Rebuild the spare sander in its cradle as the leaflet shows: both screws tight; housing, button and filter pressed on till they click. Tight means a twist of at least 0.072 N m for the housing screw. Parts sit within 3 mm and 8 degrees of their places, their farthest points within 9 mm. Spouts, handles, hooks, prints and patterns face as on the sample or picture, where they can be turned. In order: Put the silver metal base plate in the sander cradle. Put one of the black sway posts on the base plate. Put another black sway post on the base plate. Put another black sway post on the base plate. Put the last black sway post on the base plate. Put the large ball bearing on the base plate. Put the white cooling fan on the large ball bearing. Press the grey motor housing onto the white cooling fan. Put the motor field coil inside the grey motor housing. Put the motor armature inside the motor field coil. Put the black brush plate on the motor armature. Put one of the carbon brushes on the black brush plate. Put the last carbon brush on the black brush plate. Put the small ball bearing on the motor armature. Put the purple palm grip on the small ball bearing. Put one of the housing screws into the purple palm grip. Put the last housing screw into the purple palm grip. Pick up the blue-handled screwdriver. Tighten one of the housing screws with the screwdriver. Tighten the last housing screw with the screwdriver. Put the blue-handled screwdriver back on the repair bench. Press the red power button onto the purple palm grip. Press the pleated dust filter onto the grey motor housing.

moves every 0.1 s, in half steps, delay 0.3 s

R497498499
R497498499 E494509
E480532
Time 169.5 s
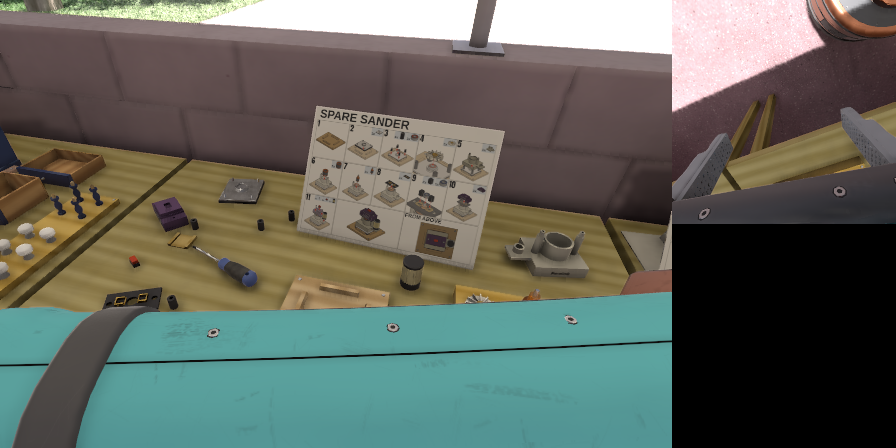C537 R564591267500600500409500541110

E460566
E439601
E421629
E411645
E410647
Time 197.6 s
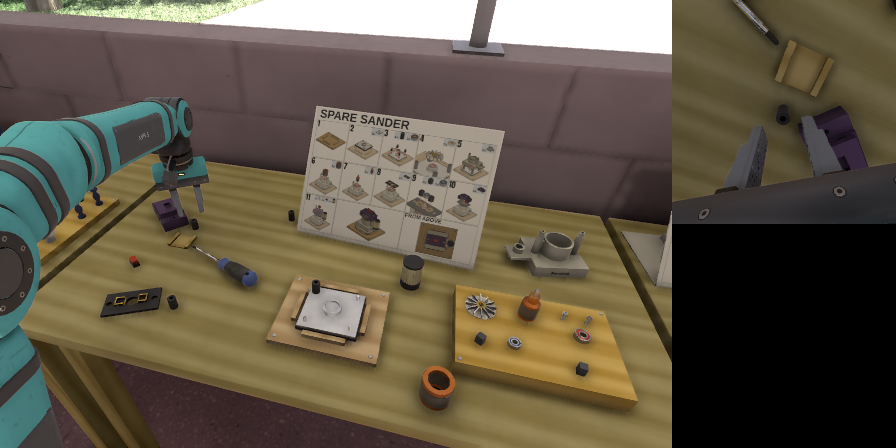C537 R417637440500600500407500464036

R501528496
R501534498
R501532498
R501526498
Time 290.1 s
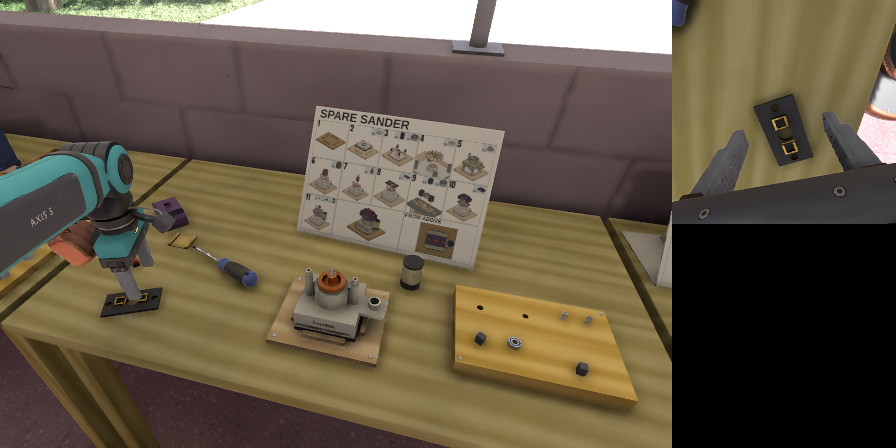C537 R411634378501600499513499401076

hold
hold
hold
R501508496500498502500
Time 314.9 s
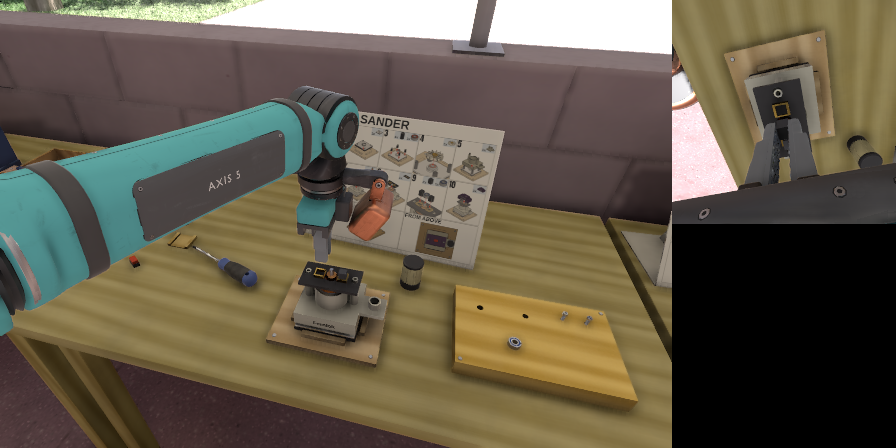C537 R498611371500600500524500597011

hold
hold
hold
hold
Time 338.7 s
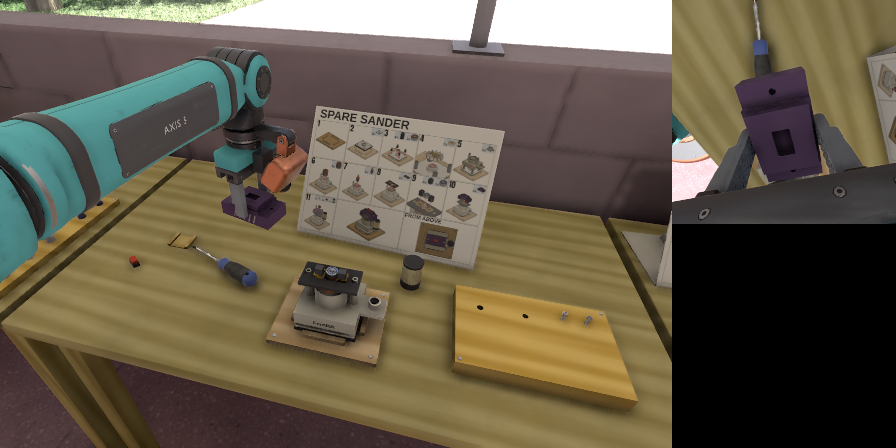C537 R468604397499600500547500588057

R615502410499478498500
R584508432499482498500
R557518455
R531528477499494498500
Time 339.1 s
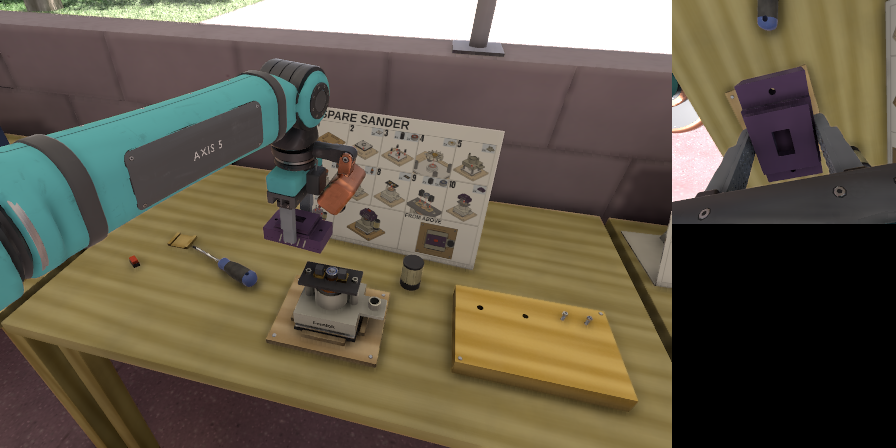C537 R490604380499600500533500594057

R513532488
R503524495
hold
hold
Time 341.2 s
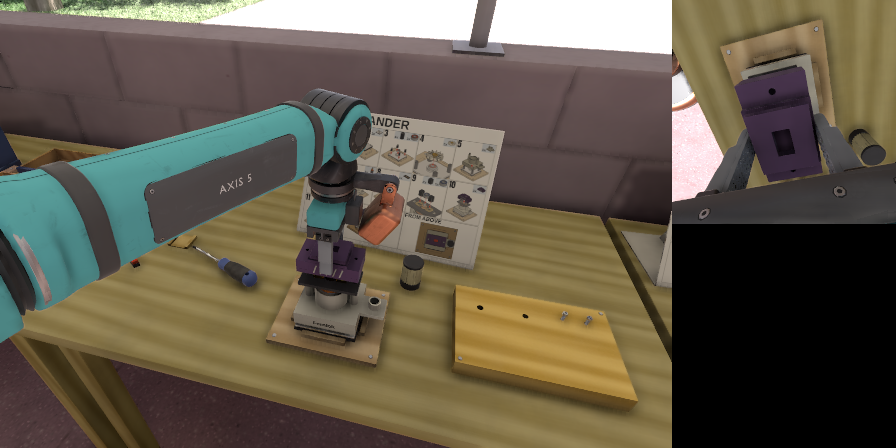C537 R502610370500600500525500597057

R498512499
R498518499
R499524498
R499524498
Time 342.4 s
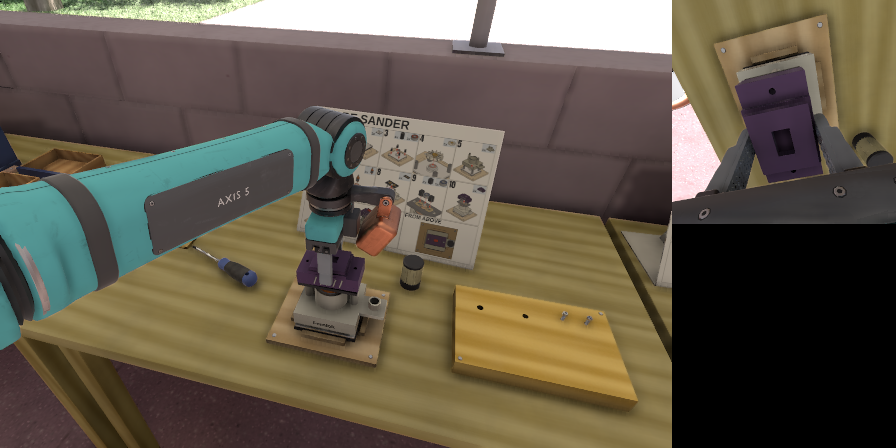C537 R502616370502600500525499597057

R500500500
R500496500
hold
hold
R498496499
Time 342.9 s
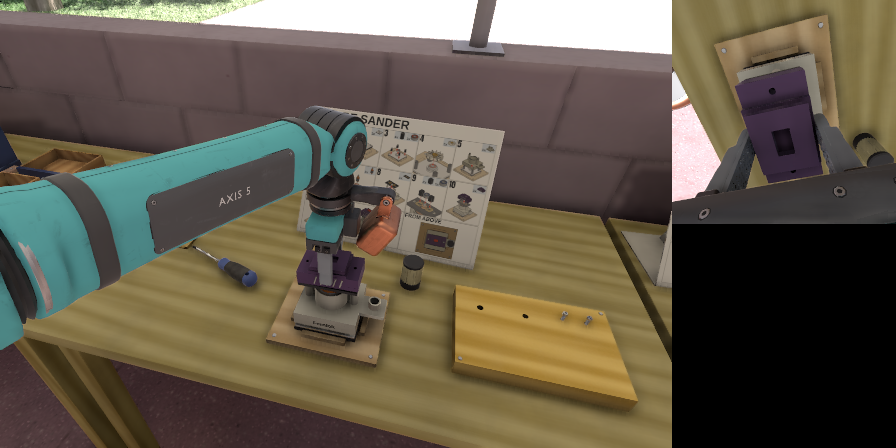C537 R502616370501600500525500597057

hold
R498504500
R498506499
R498506499
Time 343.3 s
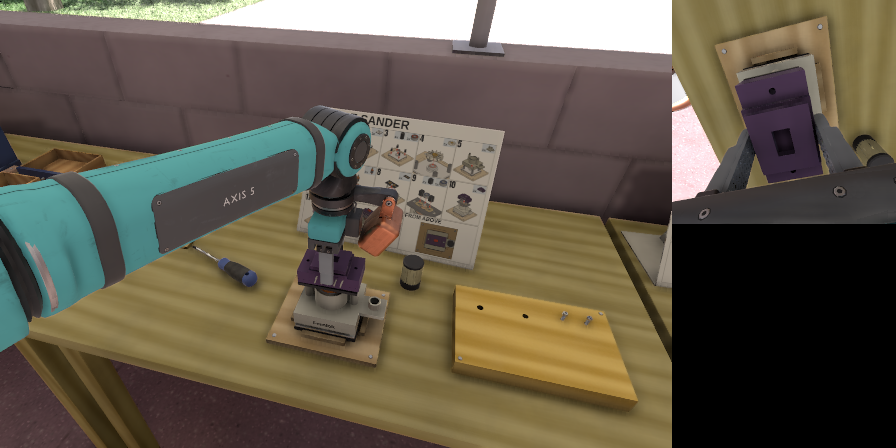C537 R502616370500600500525500597057

R500506498
hold
hold
R500506498499500496510
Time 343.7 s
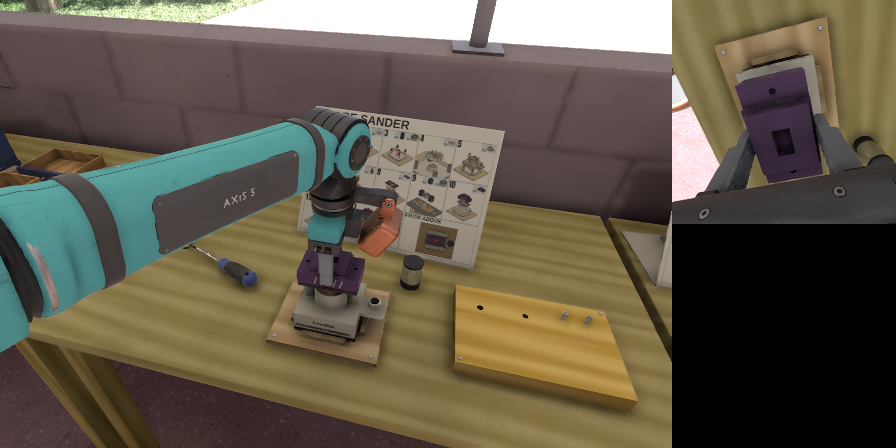C537 R502616370499600500525500597057

R500506498499500496509
hold
hold
R498490499
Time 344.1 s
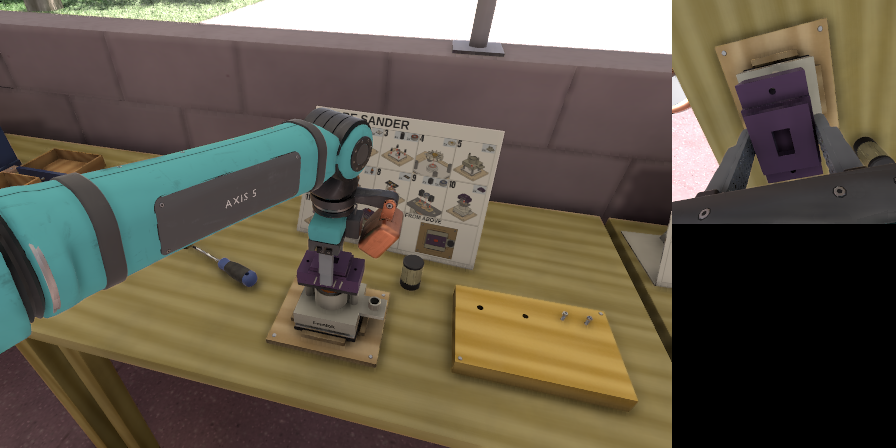C537 R502617370498600501525500597066

R498478499
R500454498
R503428497
R518418498
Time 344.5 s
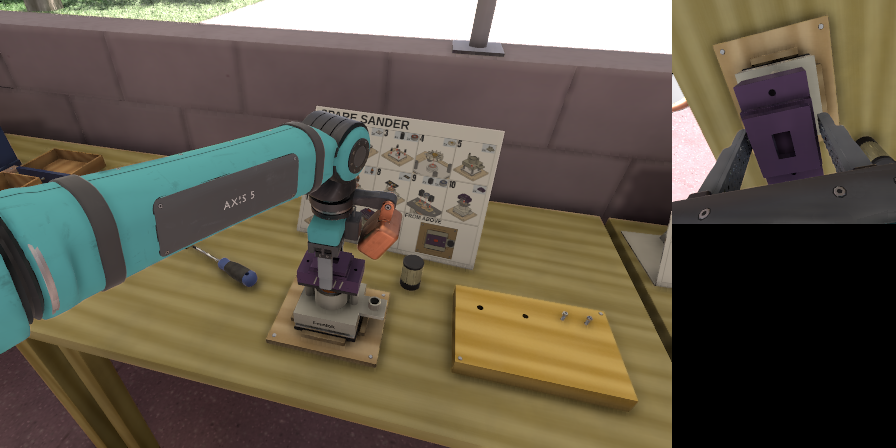C537 R502617370500600500525500597066

R543426497
R579448494
R618472493
R650486489500500500463
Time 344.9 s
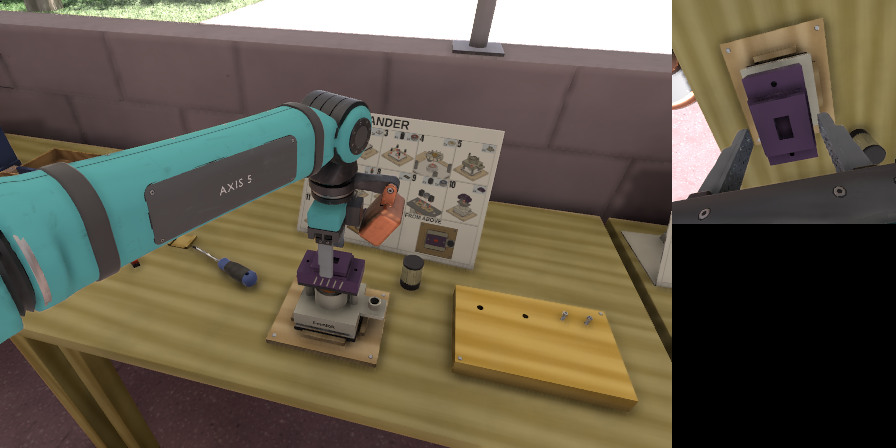C537 R503609370500600500525500597066

R668496489
R678498486
R680498486
R682500485
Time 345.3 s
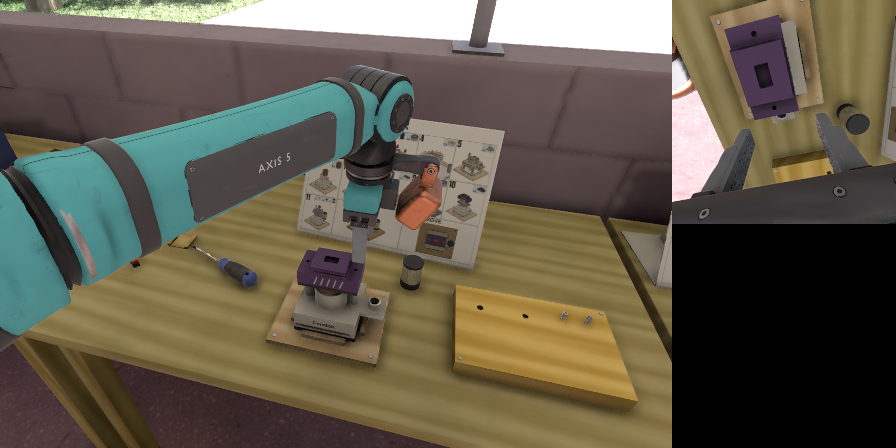C537 R518603369500600500525500597052

R682504487
R682518487
R680540488
R680568488
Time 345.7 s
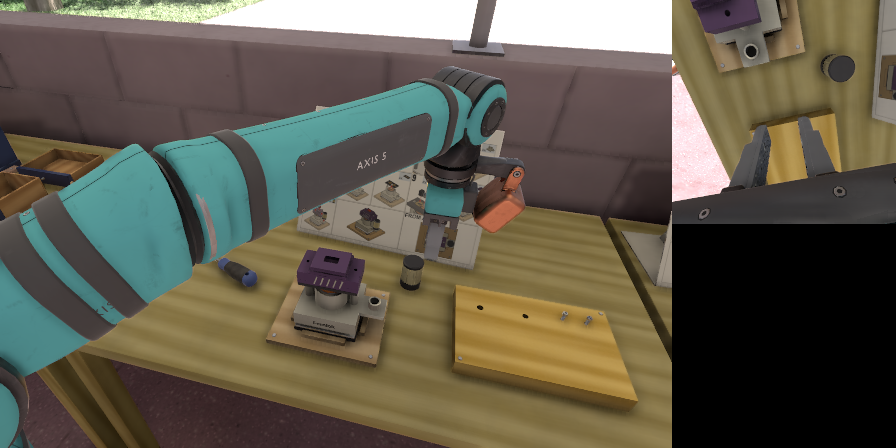C537 R546602368499600500524500597029

R680594488
R674608487
R660612489
R633598489
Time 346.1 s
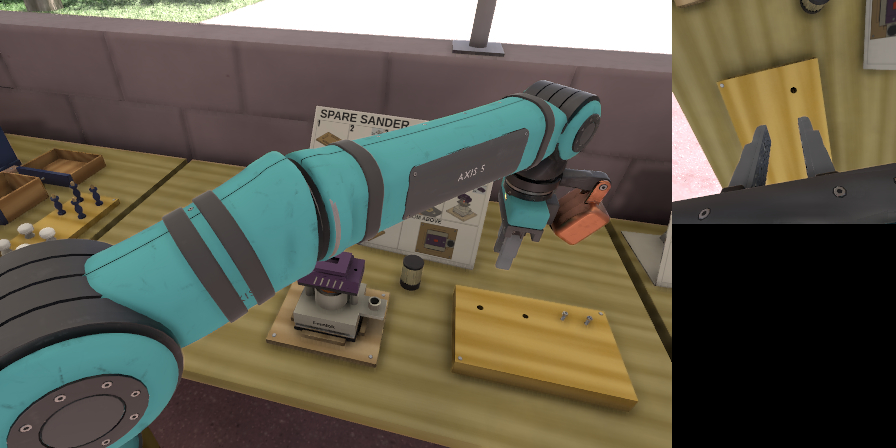C537 R575607366499600500524500597029

R597576494
R561548497
hold
hold
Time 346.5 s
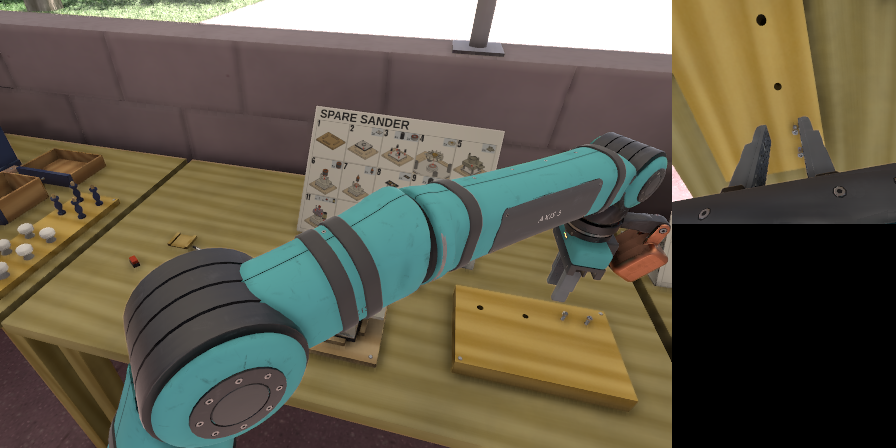C537 R601624364499600500525500597029

hold
R498498499
hold
hold
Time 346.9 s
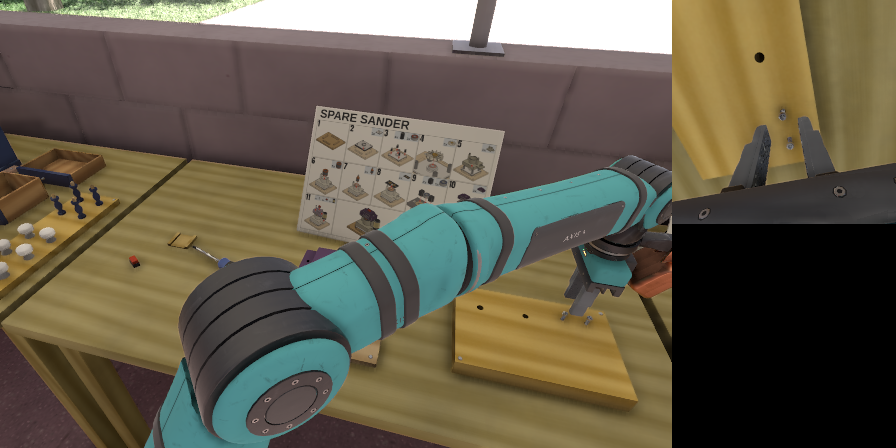C537 R609631364500600500524500597029

hold
hold
R496494499
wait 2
R496506501
R496518501
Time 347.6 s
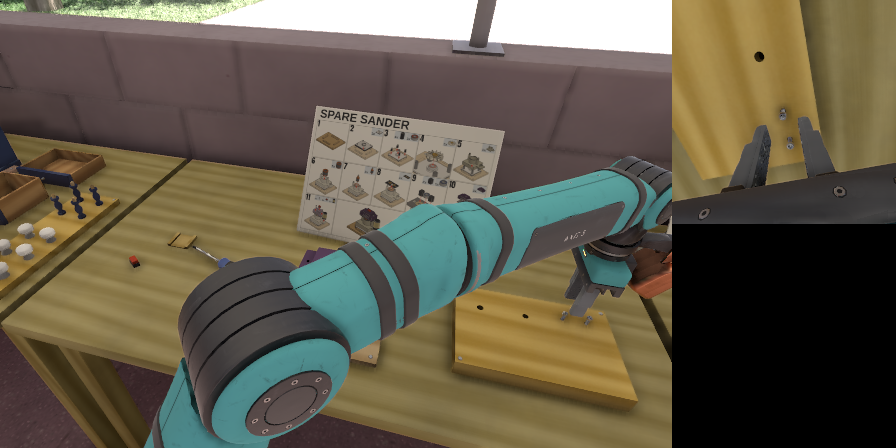C537 R609631364500600500524500597029

R496524499
R496522499
R498518499
R498516499
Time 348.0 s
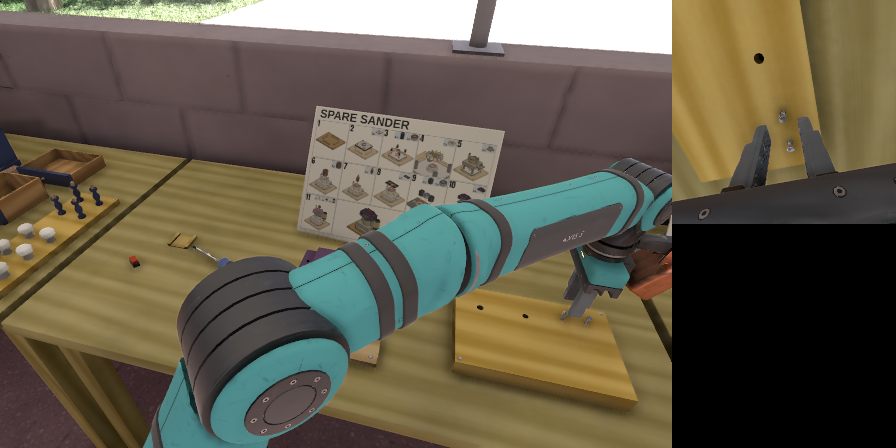C537 R609633364500600500524500597029

R498512499
hold
hold
R498496500500502500471
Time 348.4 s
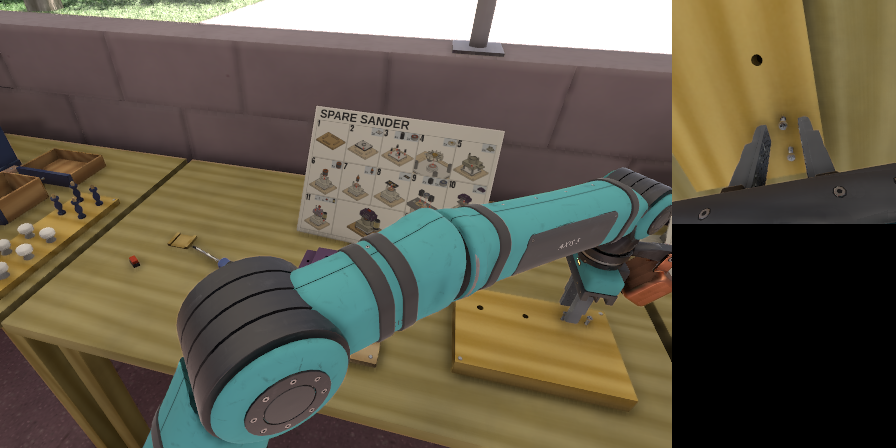C537 R609636364500600500524500597029

hold
hold
R498498499
hold
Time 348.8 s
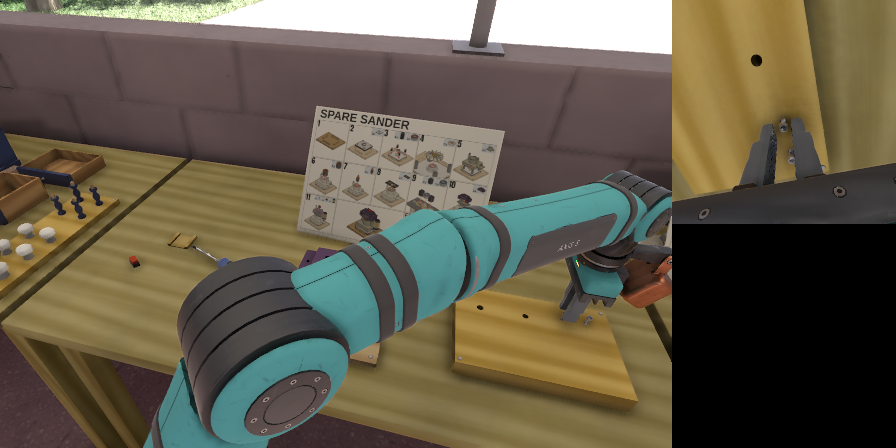C537 R609637364500600500525500597008

hold
R498484499
R496468499
R487436499
R471410499
R440388501
R408376503
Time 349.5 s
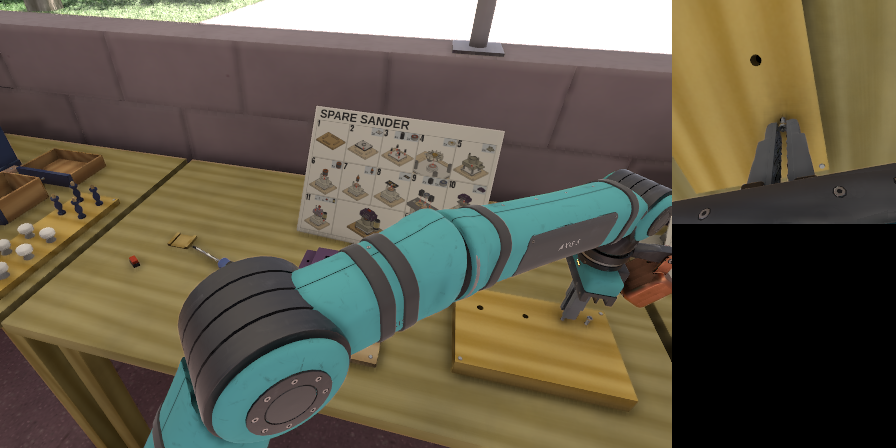C537 R609636364500600500525500597008

R371374505
R342374506
R324388507
R318406508
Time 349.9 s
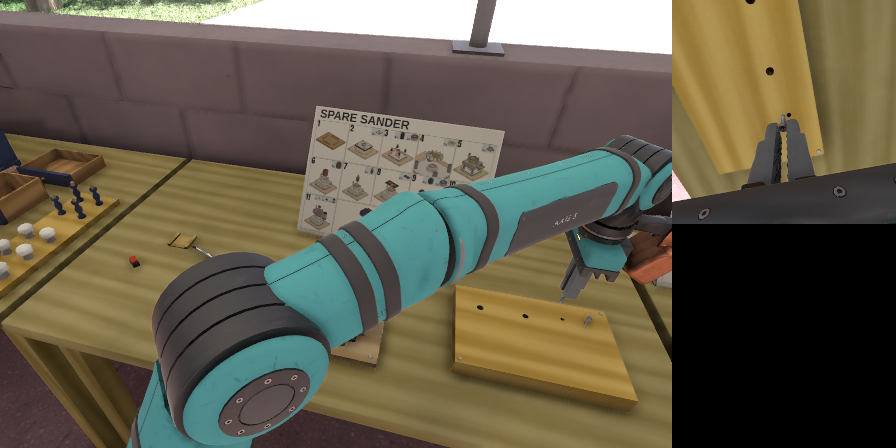C537 R602621364500600500525500597008

R316436507
R316464509
R316484507
R316494507500498500500
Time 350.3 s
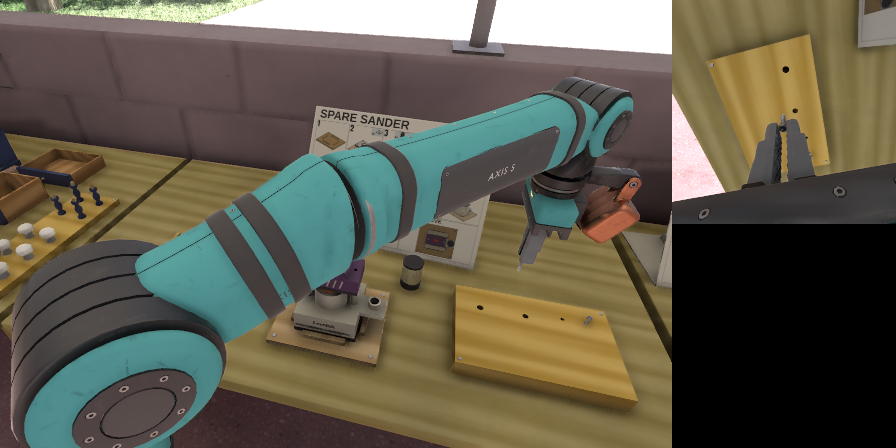C537 R577603365500600500525500597008

R316498507
R318498508
R332498506
R353500506
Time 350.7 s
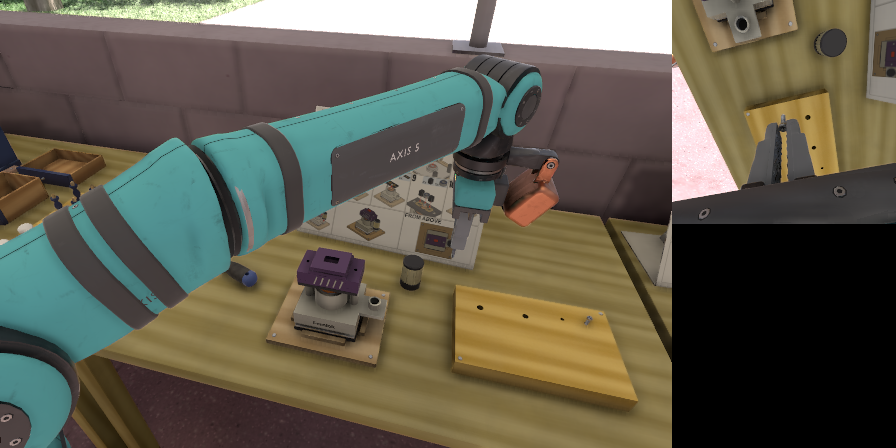C537 R545599367500600500525500597008

R391508503
R426518502
R461528502
R482532501
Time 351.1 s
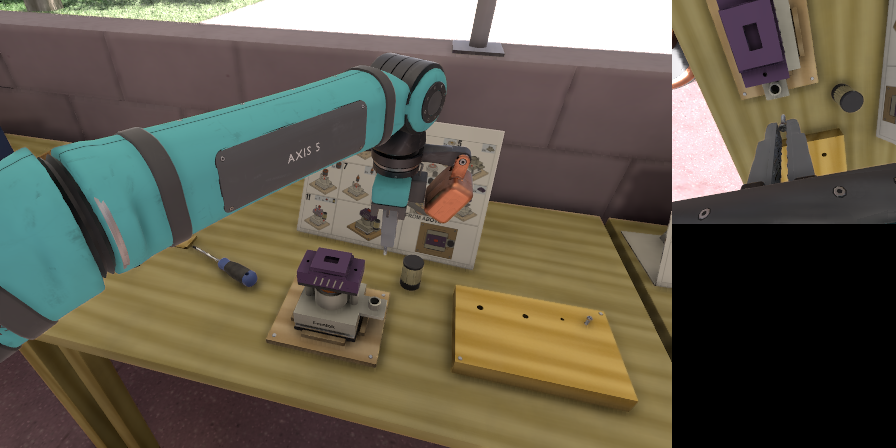C537 R522599368501600500525500597008

hold
R498512499
hold
hold
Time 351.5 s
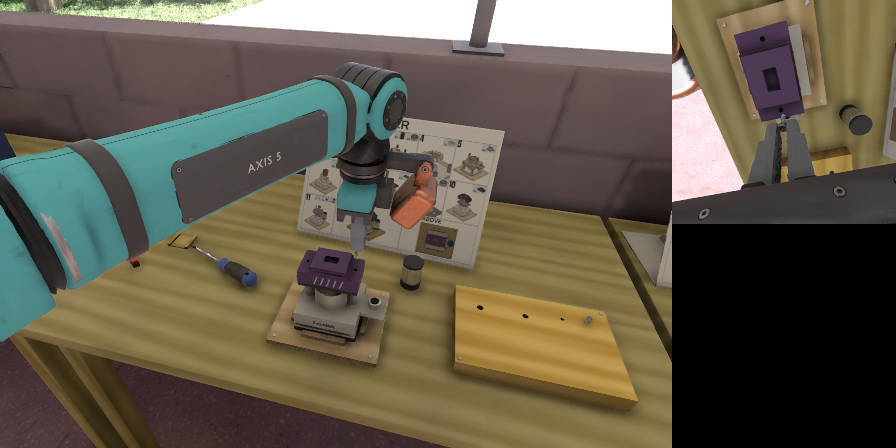C537 R513602368500600500525500597008

hold
R498498499
hold
R499500496
R500504494502500500500
R500508494
R500510494
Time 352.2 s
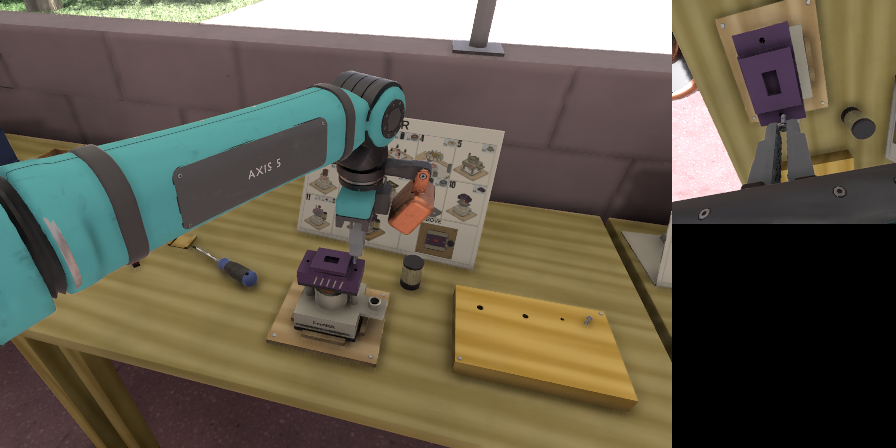C537 R513604368500600500525500597008

R499512496
R499512496
R500510498
R498508499
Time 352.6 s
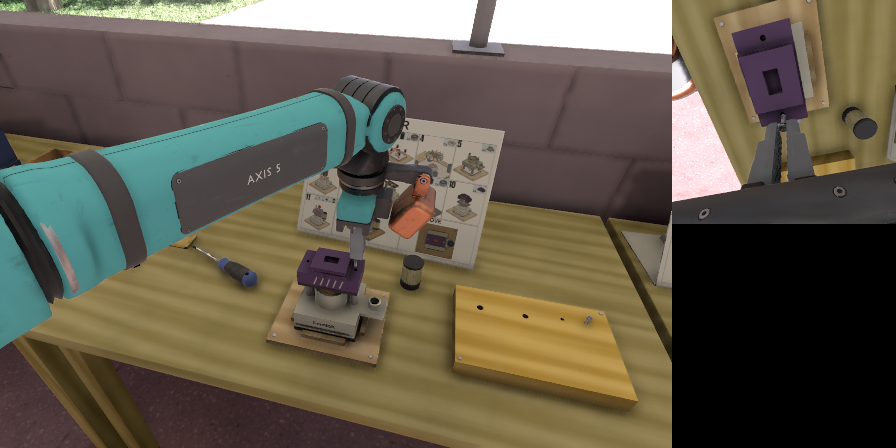C537 R513606368500600501525499597008

R498506499
hold
hold
hold
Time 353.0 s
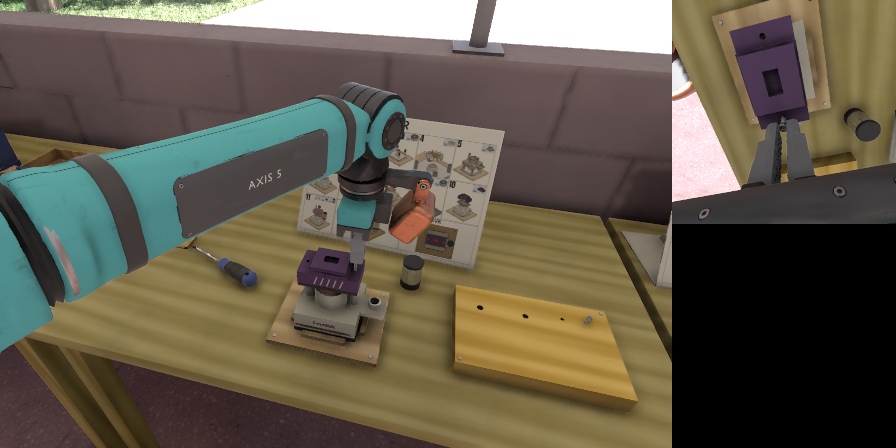C537 R513608367500600501525499597008

hold
hold
R500498498
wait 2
R500502498
R500508498
R500518498
R498526499
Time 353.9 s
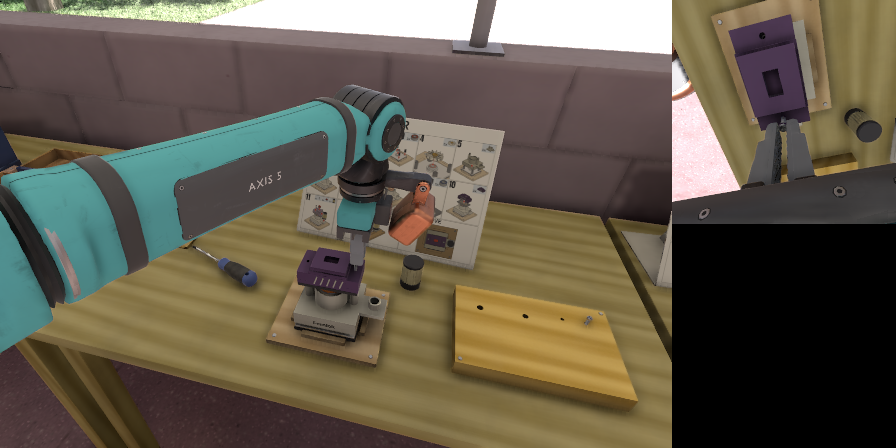C537 R513608367500600501525499597008

R498526499
R498520499
R500512498
hold
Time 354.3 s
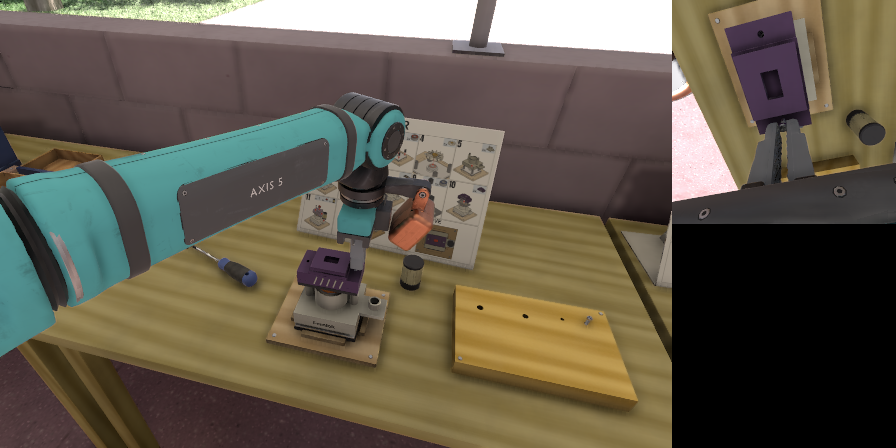C537 R513611367500600501525499597008

hold
hold
R498504499500500500510
R498504499500500500508
hold
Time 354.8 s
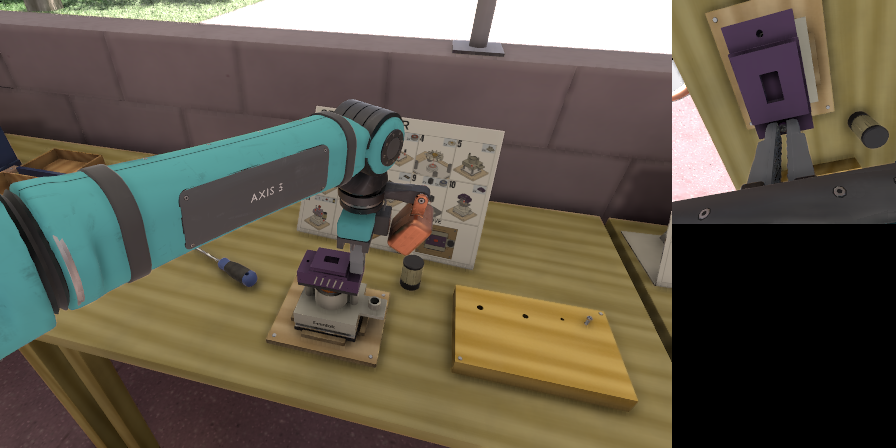C537 R513613367500600501525499597008

hold
R500490498
R500478500
R510468499
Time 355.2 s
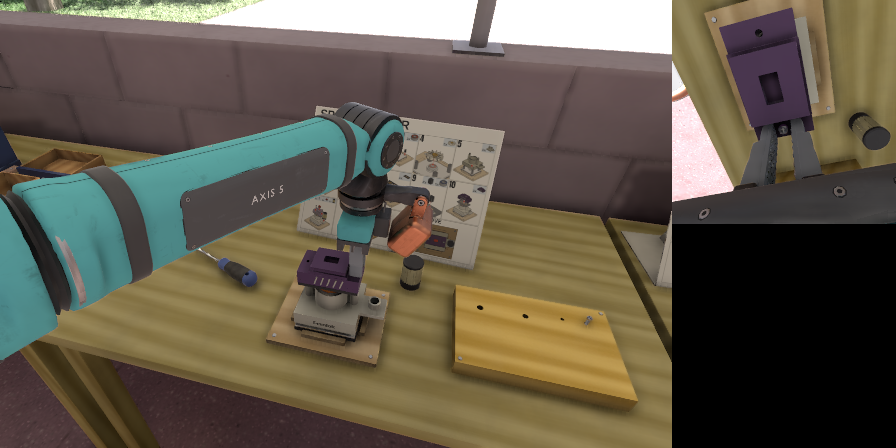C537 R513614367500600501525499597016

R528466497
R563472495
R599484494
R636492491
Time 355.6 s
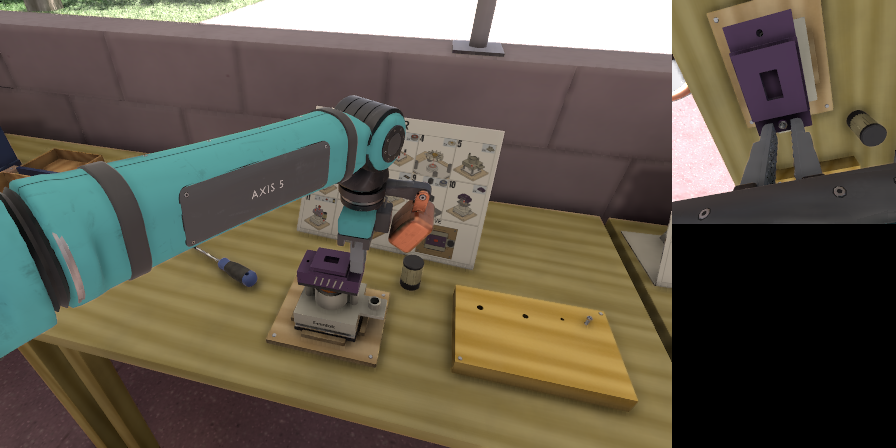C537 R514611367500600501525499597016

R661496491
R675498489500500500513
R680498487
R680498488
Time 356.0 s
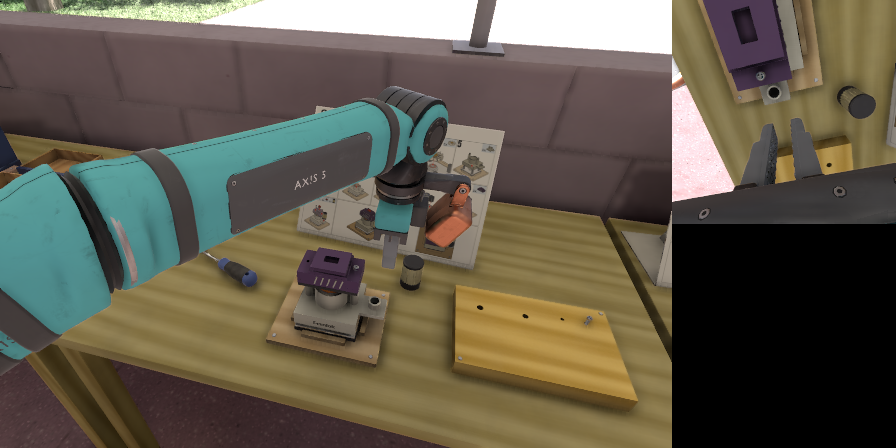C537 R529608367500600501524499597016

R682498487
R680502488
R680514487
R680536487
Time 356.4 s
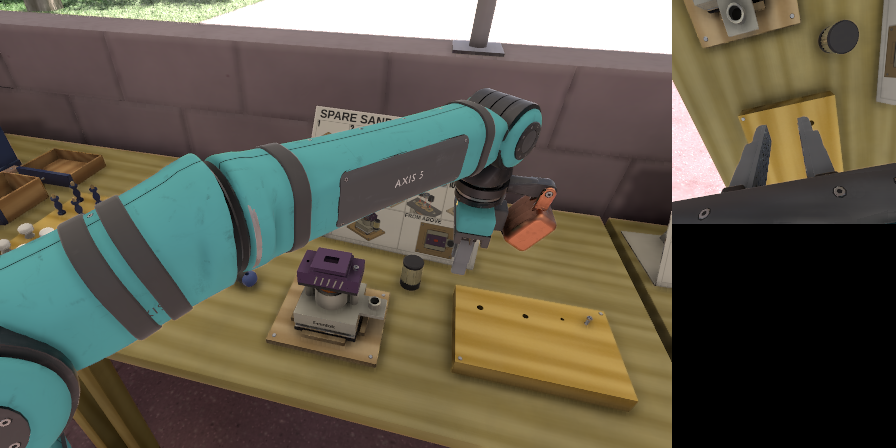C537 R557608365499600501524499597029

R680564488
R675588489498500499500
R662602490
R634594493
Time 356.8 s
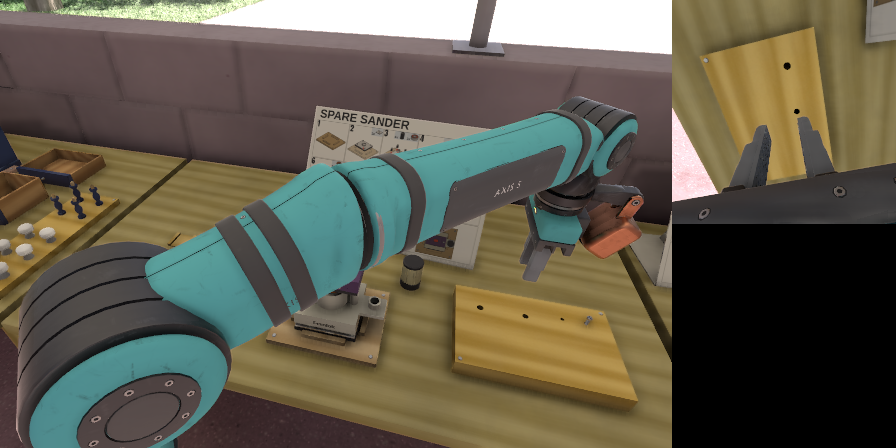C537 R586611363499600501525499597029

R599574494
R561546497
R528522497
hold
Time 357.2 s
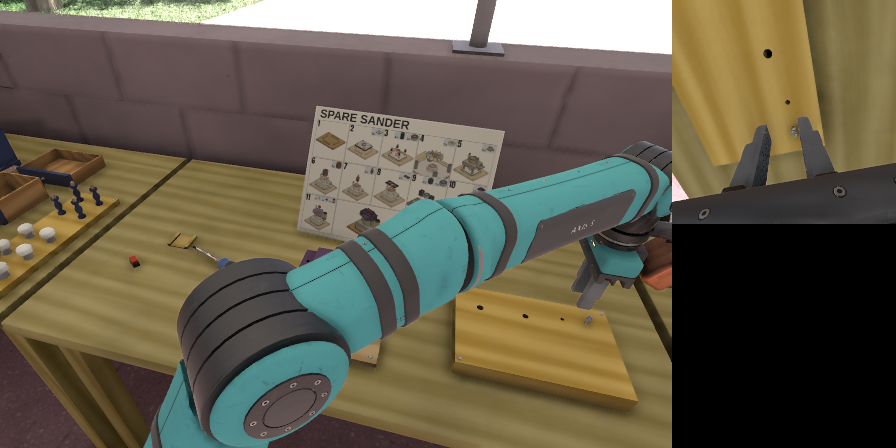C537 R611626362499600500525500597029

R501500498
hold
hold
R498508500
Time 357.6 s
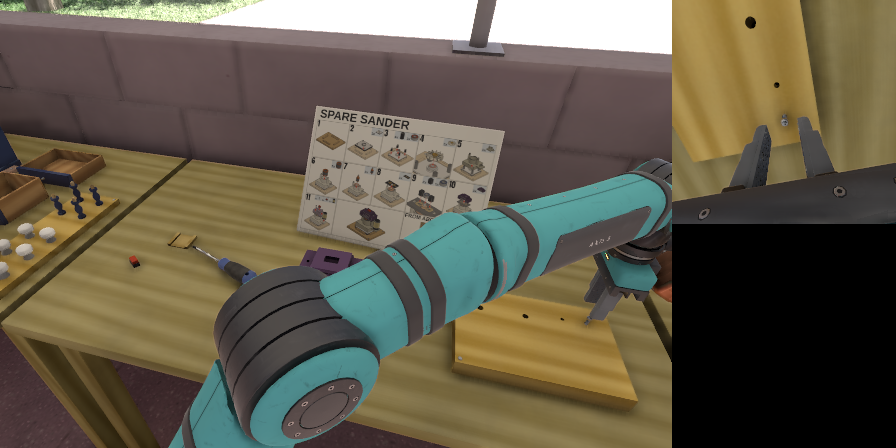C537 R617631361500600500524500597029

R496516501
R496524501
R498522499
R498520499
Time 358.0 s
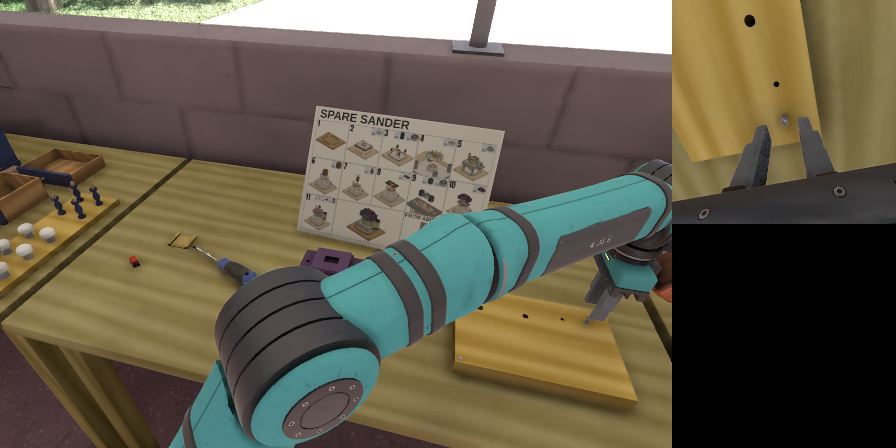C537 R617632361500600500524500597029

R498518499
hold
hold
R498500499
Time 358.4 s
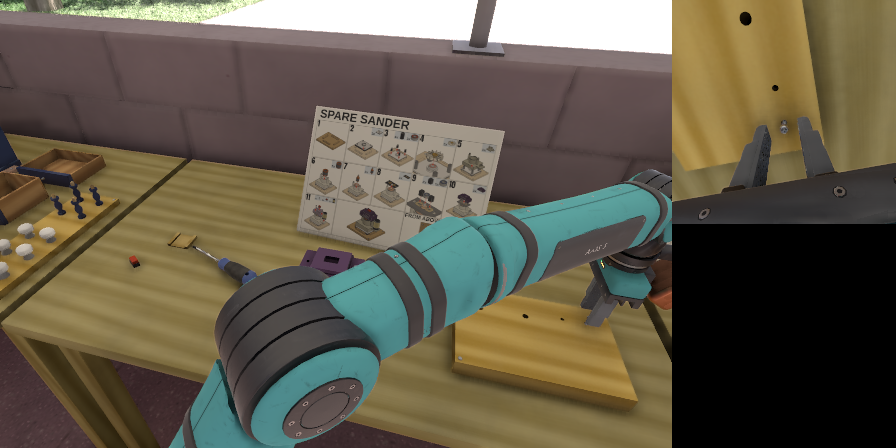C537 R617636362500600500524500597029

R498498499502500500471
hold
hold
hold
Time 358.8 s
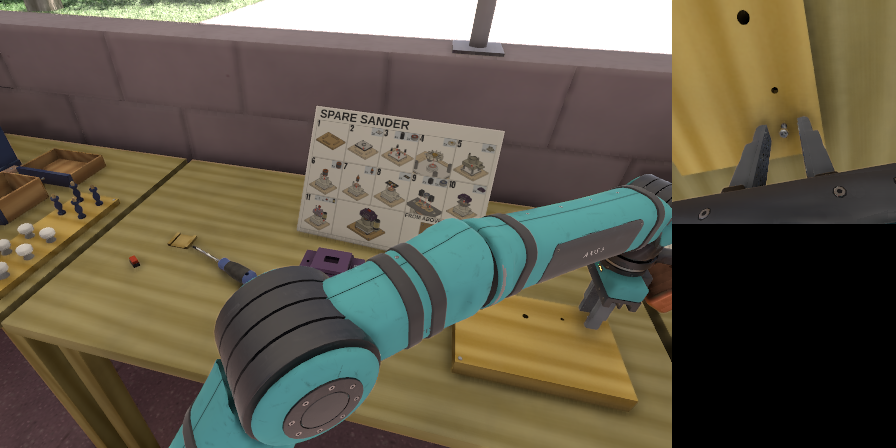C537 R617637362500600500524500597029

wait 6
R496482499
R496464499
R486434501
R472408503
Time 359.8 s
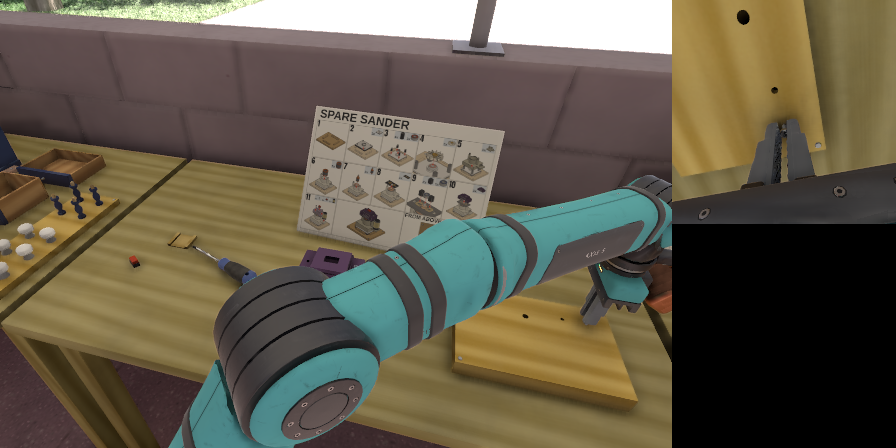C537 R617637362500600501524499597008

R439386505
R405374507
R367370511
R340372513
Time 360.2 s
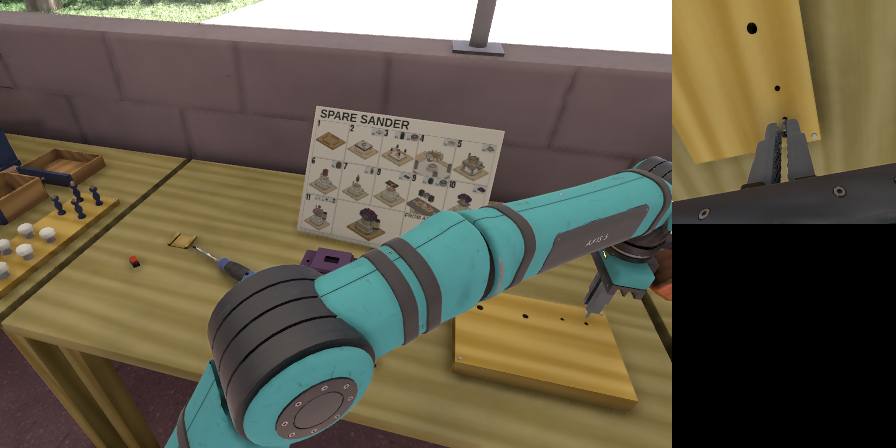C537 R615628362500600501525499597008

R324380515
R316392515
R314420516
R314448516
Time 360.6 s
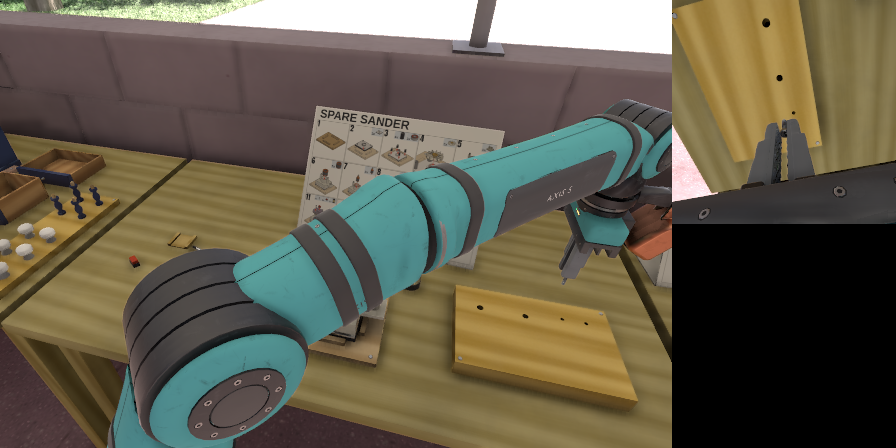C537 R595609364500600501524499597008

R314474516
R316488515
R314494516
R314496516
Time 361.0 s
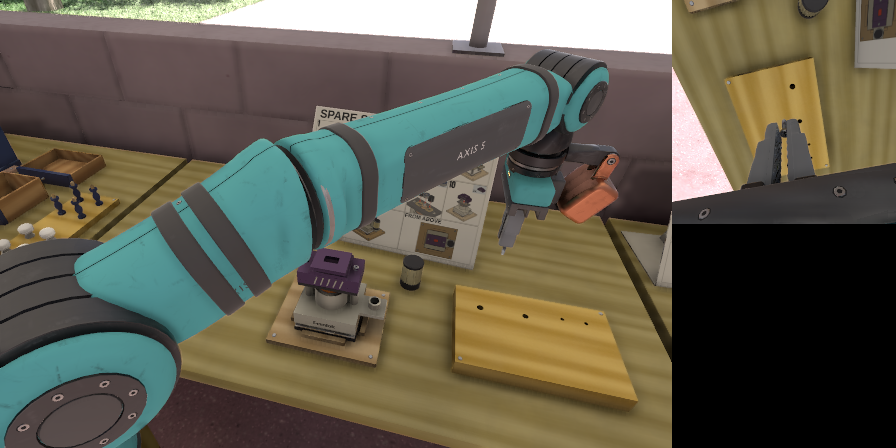C537 R567596366500600500524500597008

R314498516
R315498518
R317498517
R319498517
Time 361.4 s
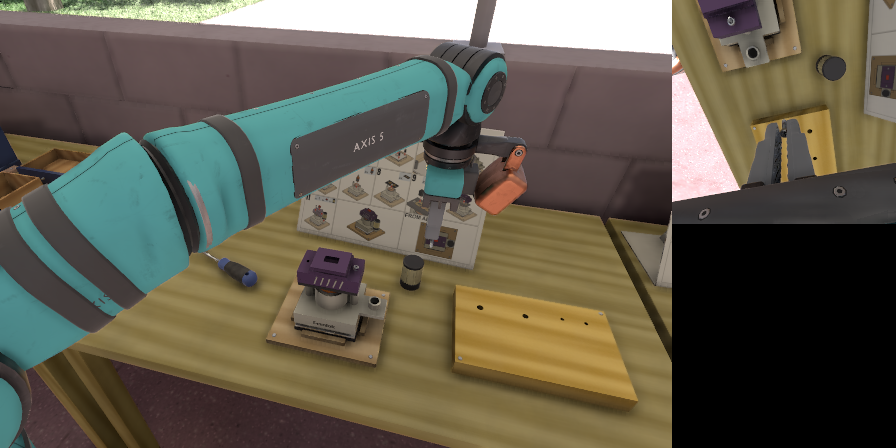C537 R538596369500600500525500597008

R330502514
R351508513
R387526510
R423542507
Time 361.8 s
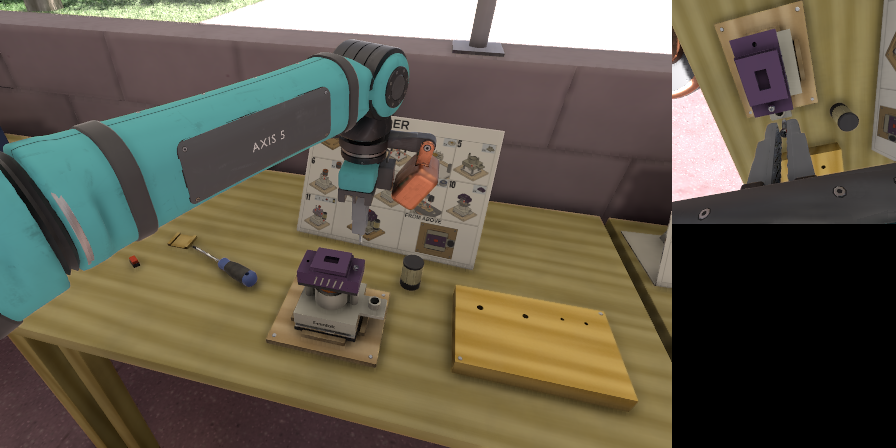C537 R510596372501600500525500597008

R458550504
R480544501
R494528500500500500500
R498514499
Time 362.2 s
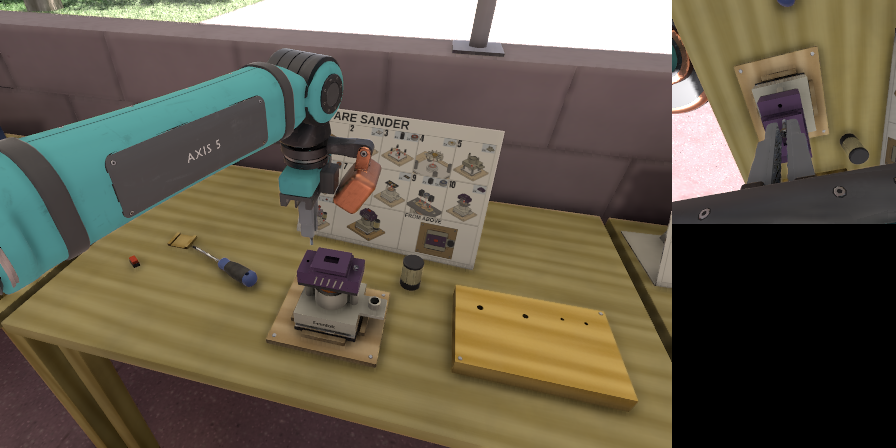C537 R492600374500600500524500597008

hold
hold
hold
hold
